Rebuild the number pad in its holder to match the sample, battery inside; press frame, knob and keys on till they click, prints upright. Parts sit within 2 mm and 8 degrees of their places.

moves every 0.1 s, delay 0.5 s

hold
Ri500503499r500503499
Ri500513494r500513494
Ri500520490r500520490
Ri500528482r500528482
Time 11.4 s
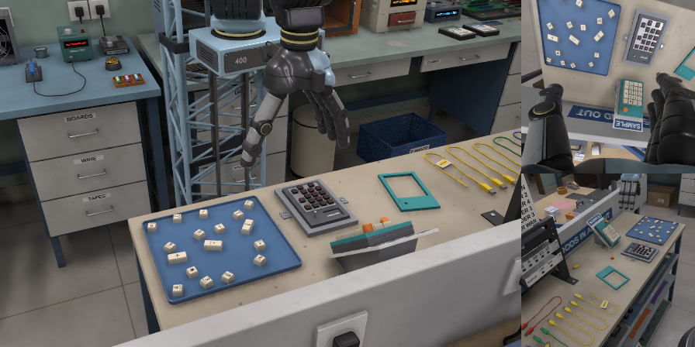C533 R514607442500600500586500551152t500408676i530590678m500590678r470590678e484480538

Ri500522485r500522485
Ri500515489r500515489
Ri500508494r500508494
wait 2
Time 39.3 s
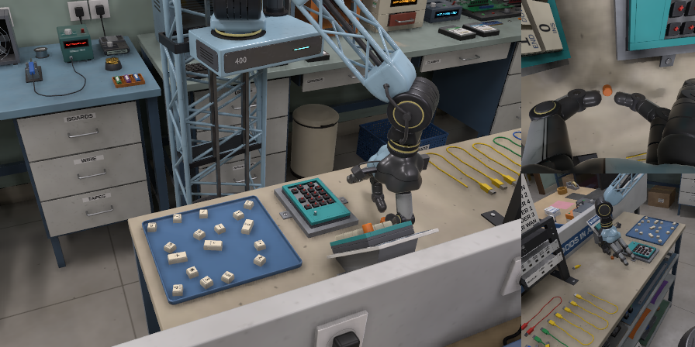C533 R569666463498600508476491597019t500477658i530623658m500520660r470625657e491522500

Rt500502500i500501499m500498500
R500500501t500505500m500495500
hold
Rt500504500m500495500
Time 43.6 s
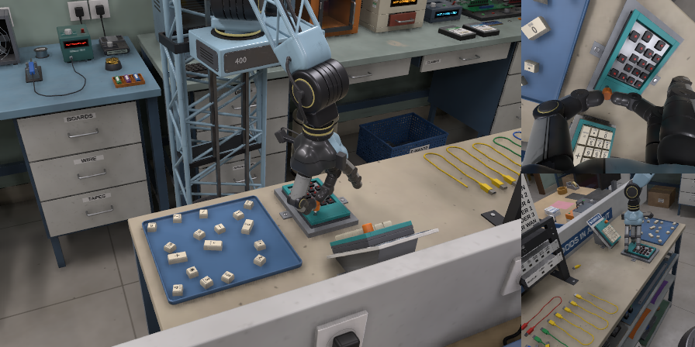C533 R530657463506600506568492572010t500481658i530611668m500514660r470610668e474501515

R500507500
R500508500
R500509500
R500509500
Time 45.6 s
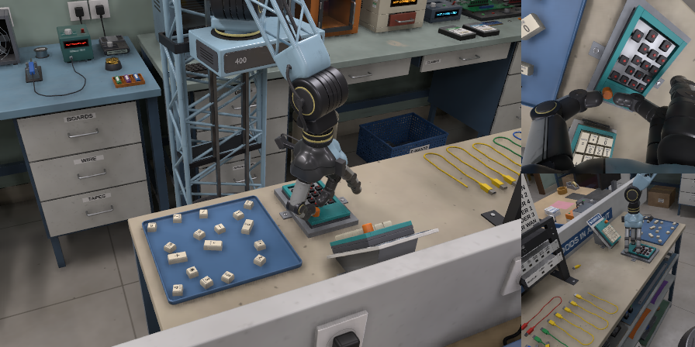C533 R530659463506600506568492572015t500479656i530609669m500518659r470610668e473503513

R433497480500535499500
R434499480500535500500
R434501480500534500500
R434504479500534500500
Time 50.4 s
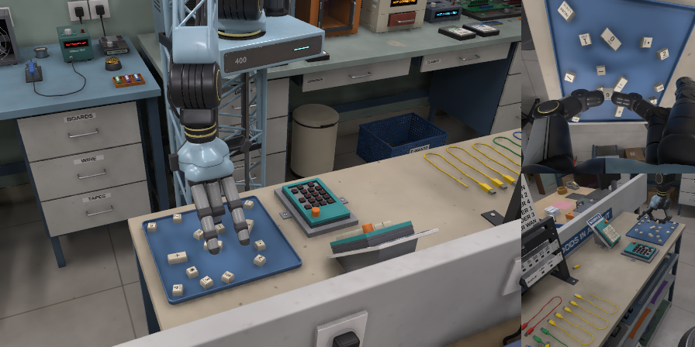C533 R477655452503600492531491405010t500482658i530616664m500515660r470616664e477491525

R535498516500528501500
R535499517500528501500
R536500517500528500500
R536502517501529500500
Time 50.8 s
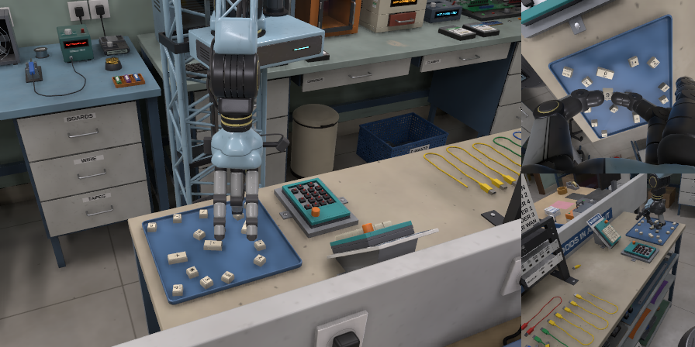C533 R490653458500600491494491401010t500482658i530616664m500515660r470616664e490488528

R536503517501530500500
R538504517500530500500
R539505518500531501500
R534506516500528501500
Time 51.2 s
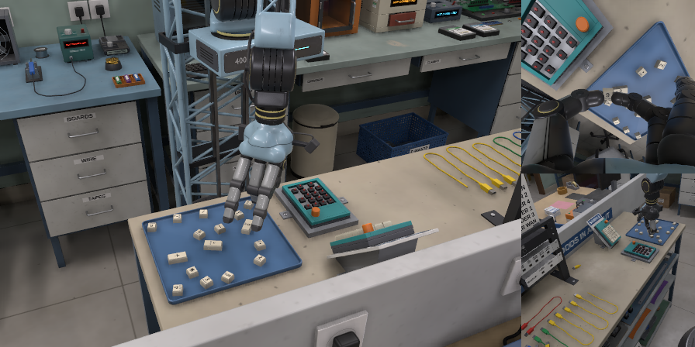C533 R507653465496600492451491414010t500482658i530616664m500515660r470616664e513486534

R526509511500521500500
R514508507500512500500
R505504503
R502501501
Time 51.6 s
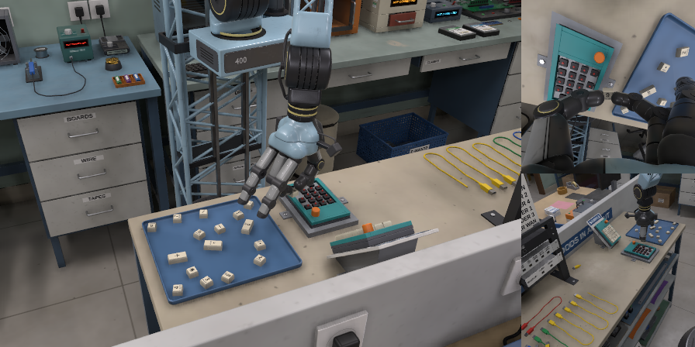C533 R522654473493600495418491443010t500482658i530616664m500515660r470616664e532489541

hold
hold
hold
hold
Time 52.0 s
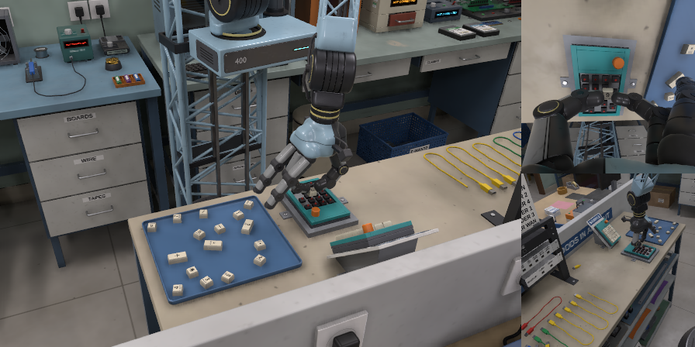C533 R529657476492600496408491461010t500482658i530616664m500515660r470616664e540492543

hold
R500502500
R500504501
R500506501
R500508501m500499500
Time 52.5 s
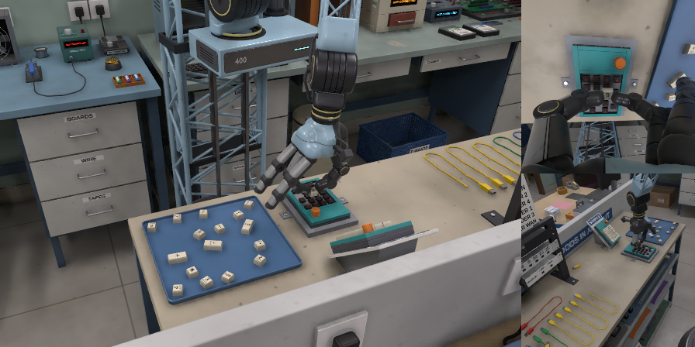C533 R529657476492600496408491461010t500482658i530616664m500515660r470616664e540492544

R500507500t500501500
R500506500t500499500m500501500
R500503500
R500502500t500498500m500502500
Rt500498500i500504497m500502500r500504497
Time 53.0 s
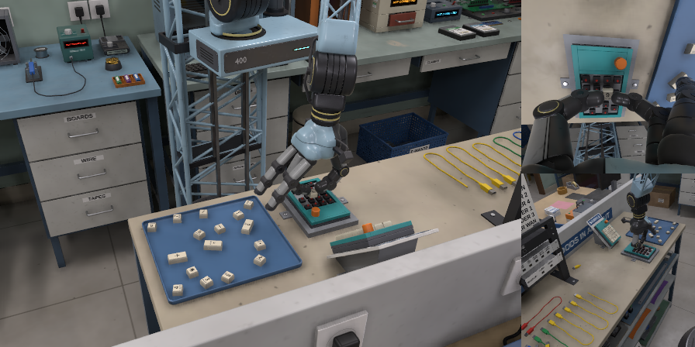C533 R529658476492600496408491461010t500482658i530616664m500515660r470616664e541493543

Ri500506495m500502500r500506495
Ri500507494r500507494
Ri500506495r500505495
Rr500504497
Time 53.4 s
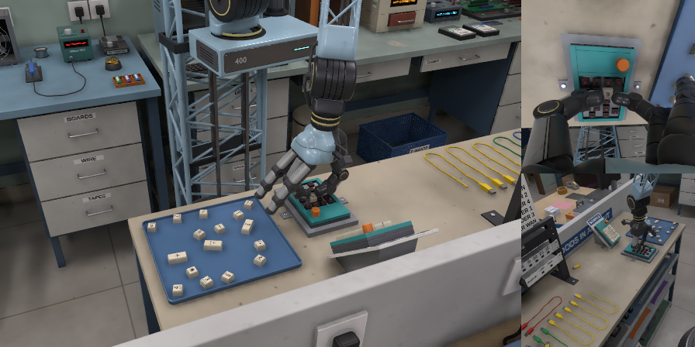C533 R530661476492600496408491461011t500481658i530616664m500516660r470616664e541494541

R500496500
R499493500
R495494498
R491497496
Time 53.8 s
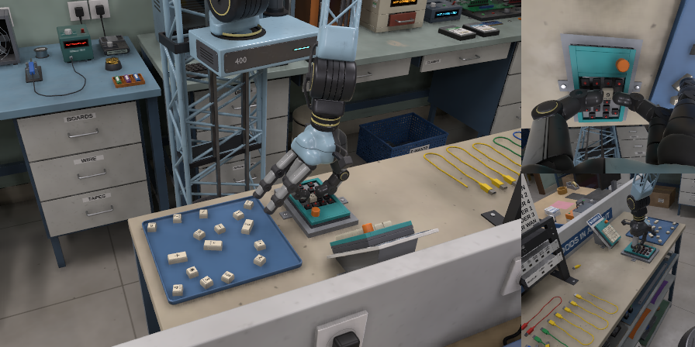C533 R530661476492600496408491461015t500480658i530620660m500518660r470621660e541494541

R489500494
R490501495
R494504498
R498506499
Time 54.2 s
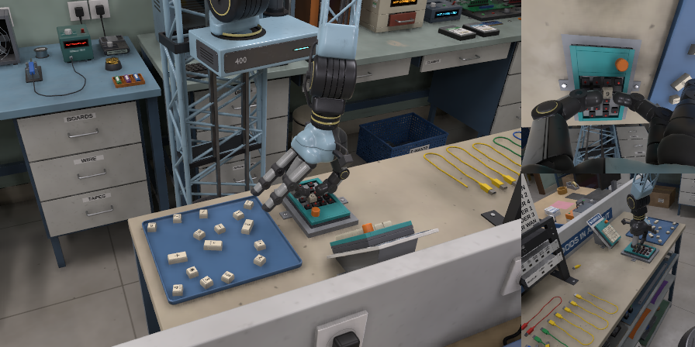C533 R529659476492600496408491461015t500480658i530624657m500518660r470625657e540493542

R499507500
R499506500
hold
R499505500500500500500
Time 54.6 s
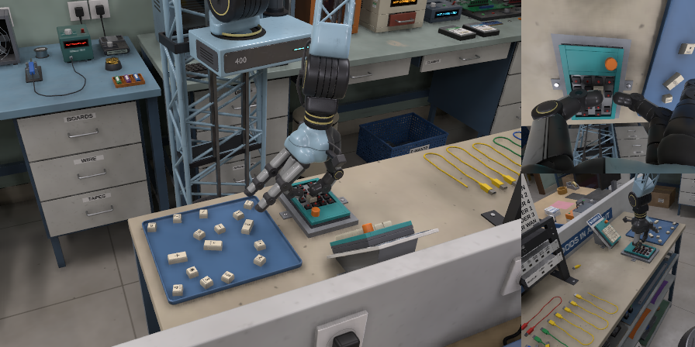C533 R525659474492600496409491461015t500480658i530624657m500518660r470625657e538493540

Rt500498503
hold
R498503500t500498504
R498501500t500497504
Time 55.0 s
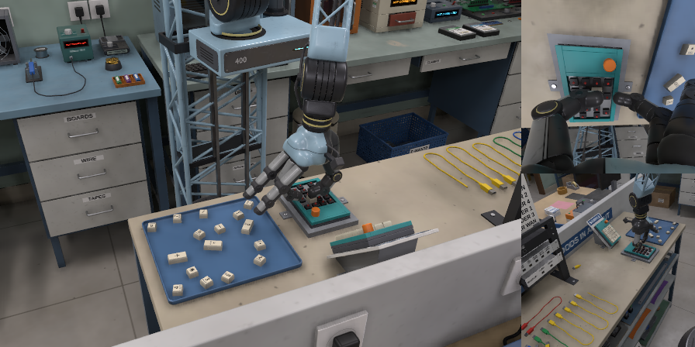C533 R525661474492600497408491461014t500480656i530624657m500518660r470625657e538494539

R497498499t500497504
R489493498500501501500t500498504
R477487495500503501500
R459484491500505500500t500501500
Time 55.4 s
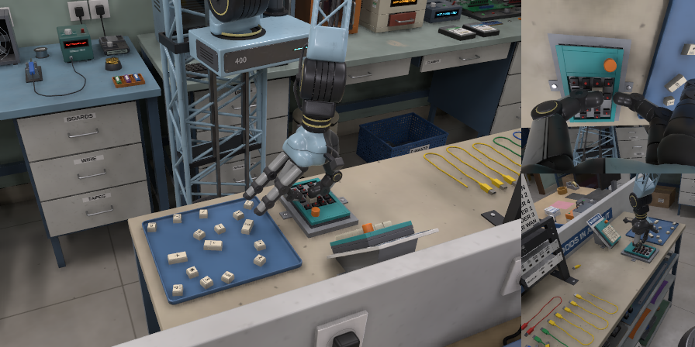C533 R525661474493600497408492461014t500481656i530624657m500518660r470625657e537494538

R446486489500506500500t500502498
R439491487500507500500
R439494487500507500500t500501498
R439497486500507500500
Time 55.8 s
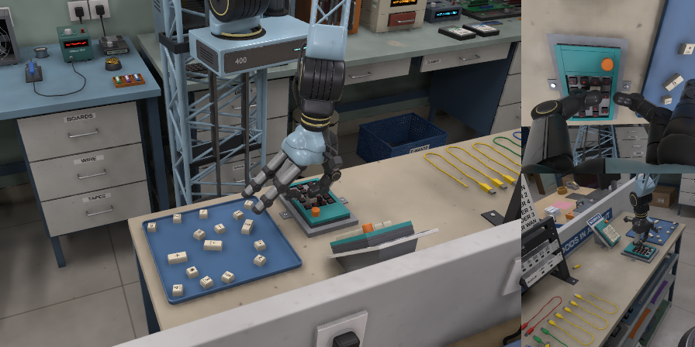C533 R524659474492600497408492461016t500478659i530624657m500518660r470625657e537493539

R438498487500507500500
R438500487500507501500
R438501487500507501500
R438504487500507500500
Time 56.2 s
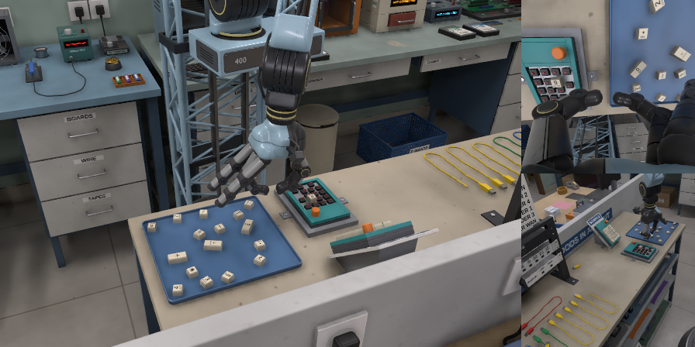C533 R503654470492600497405492469015t500479659i530624657m500518660r470625657e526490536

R438506486500507500500
R440509487500507500500
R447512488499506501500
R461513492499504501500
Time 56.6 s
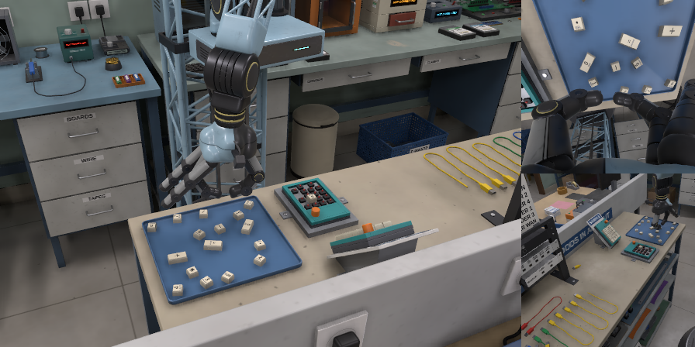C533 R478653464492600498403492478015t500480658i530624657m500518660r470625657e513491529

R478513496499503501500
R492508499
hold
hold
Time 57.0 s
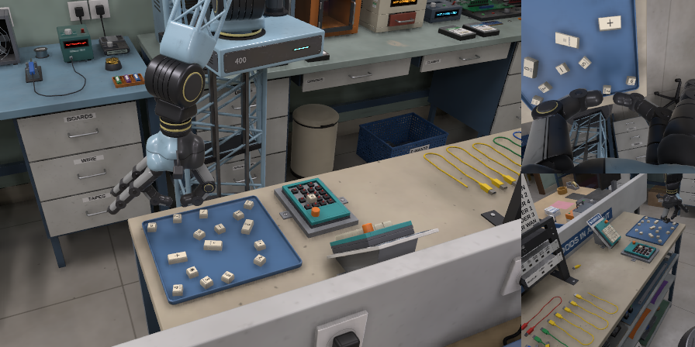C533 R453656459492600500401492488015t500479658i530624657m500518660r470625657e499496520

R500500500500500500500
hold
hold
hold
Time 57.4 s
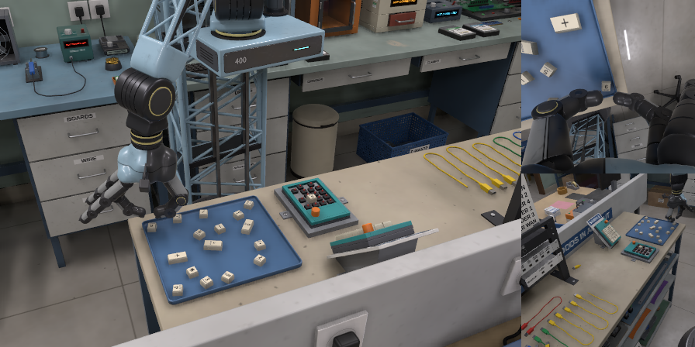C533 R441661457491600500401491493015t500480658i530624657m500518660r470625657e493501515

R501503500
R501506500
R501511499
R501513499
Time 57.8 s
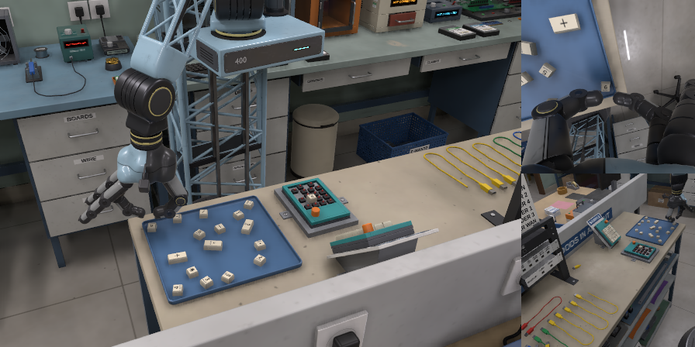C533 R441661457491600499401491493015t500480658i530624657m500518660r470625657e493501514

R501512499
R501508499
R500505500
Rt500502500m500498500
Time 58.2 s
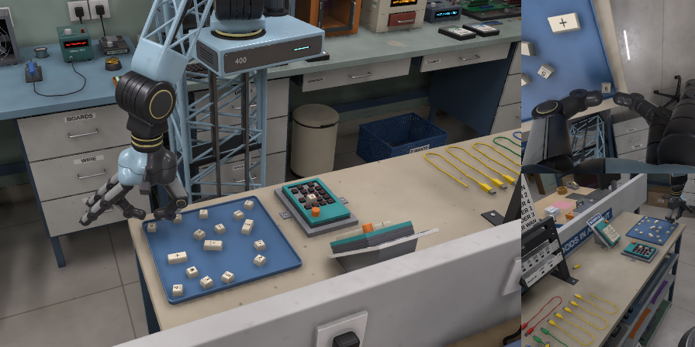C533 R442663457491600499401491493015t500480658i530624657m500518660r470625657e492503513

R500502500t500505500m500495500
hold
Rt500505500m500495500
Rt500500499m500498499
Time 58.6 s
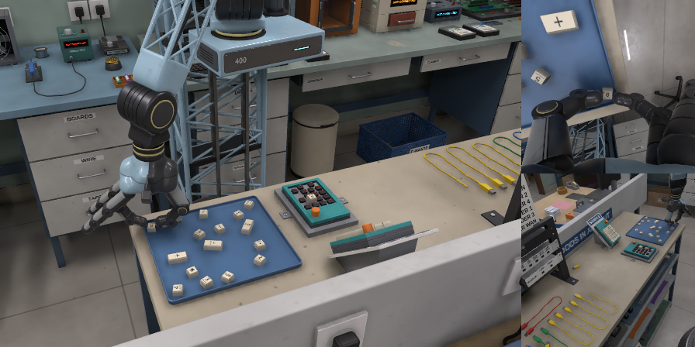C533 R442667456491600500401491493015t500480658i530624657m500518660r470625657e492505511

Ri500497502r500498502
Ri500496503r500497503
Ri500495504r500496503
R500497501i500495504r500497503
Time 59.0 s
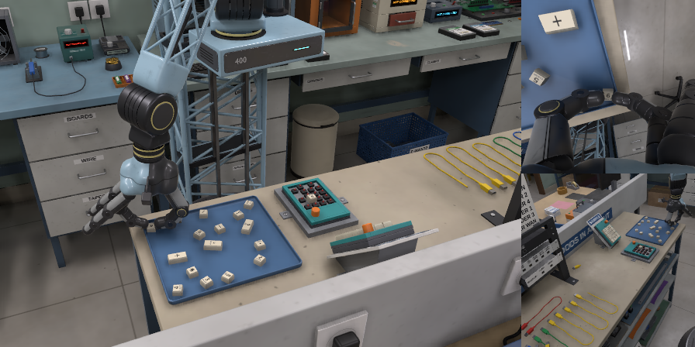C533 R442667456491600499401491493010t500482659i530624657m500516661r470625657e492505511

R502493501
R509485503500499500500t500502499i500496503m500498499r500496503
R519478505500497500500r500497502
R537475510500496500500
R552478515500494500500r500498501
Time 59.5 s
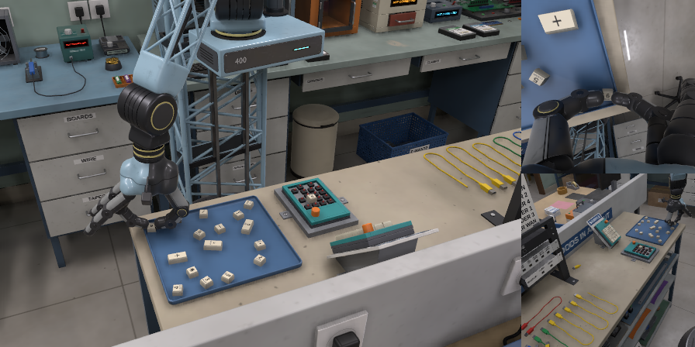C533 R442667456491600499401491493010t500481658i530621660m500515660r470622660e492505511

R562484518500493500500
R564488519501493500500
R564492519501493500500
R564494518501493500500
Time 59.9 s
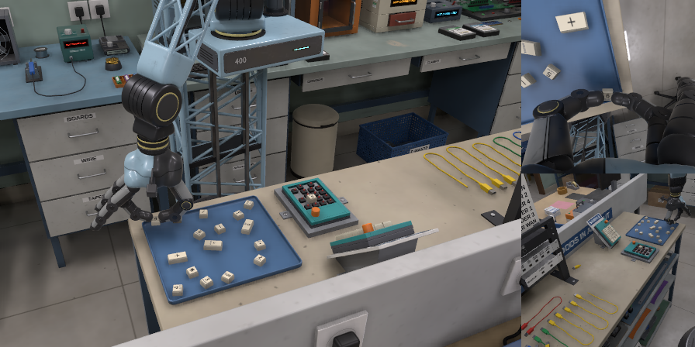C533 R445662457491600499401491491010t500481658i530616664m500515660r470617663e495501515

R564496518501493500500
R564498518500493500500
R564500518500493500500
R564502519501493499500
